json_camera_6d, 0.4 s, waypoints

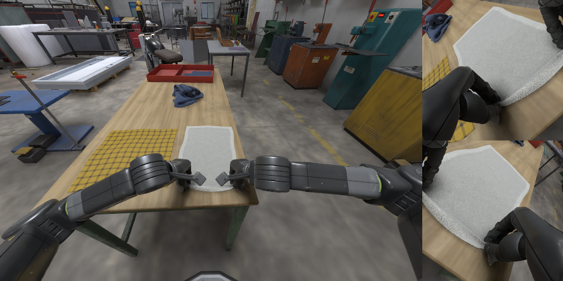R 84 152 504, -6 76 65, -18 -65 74, 0, tips 15 40 125, 22 53 126, 4 53 125, -13 47 122, -27 49 109. L -88 152 504, 5 76 65, -17 65 -74, 0, tips 15 -38 125, 21 -53 126, 4 -53 125, -13 -47 121, -28 -49 109. Base. Camera 1268, 0 -74 -67
{"right": {"position": [0.084, 0.152, 0.504], "rotation": [-0.981, 0.075, -0.178, -0.183, -0.650, 0.738], "gripper": 0.000, "thumb": [0.015, 0.040, 0.125], "index": [0.022, 0.053, 0.126], "middle": [0.004, 0.053, 0.125], "ring": [-0.013, 0.047, 0.122], "little": [-0.027, 0.049, 0.109]}, "left": {"position": [-0.088, 0.152, 0.504], "rotation": [0.984, 0.074, -0.162, -0.171, 0.649, -0.741], "gripper": 0.000, "thumb": [0.015, -0.038, 0.125], "index": [0.021, -0.053, 0.126], "middle": [0.004, -0.053, 0.125], "ring": [-0.013, -0.047, 0.121], "little": [-0.028, -0.049, 0.109]}, "base": [0.000, 0.000, 0.000]}

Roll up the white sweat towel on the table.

{"right": {"position": [0.084, 0.127, 0.494], "rotation": [-0.982, 0.042, -0.186, -0.182, -0.499, 0.847], "gripper": 0.000, "thumb": [0.017, 0.063, 0.115], "index": [0.020, 0.038, 0.120], "middle": [0.004, 0.048, 0.122], "ring": [-0.013, 0.047, 0.122], "little": [-0.027, 0.049, 0.109]}, "left": {"position": [-0.088, 0.126, 0.492], "rotation": [0.984, 0.042, -0.173, -0.171, 0.499, -0.850], "gripper": 0.000, "thumb": [0.017, -0.061, 0.115], "index": [0.020, -0.037, 0.120], "middle": [0.004, -0.048, 0.122], "ring": [-0.013, -0.048, 0.121], "little": [-0.028, -0.050, 0.109]}, "base": [0.000, 0.000, 0.000]}
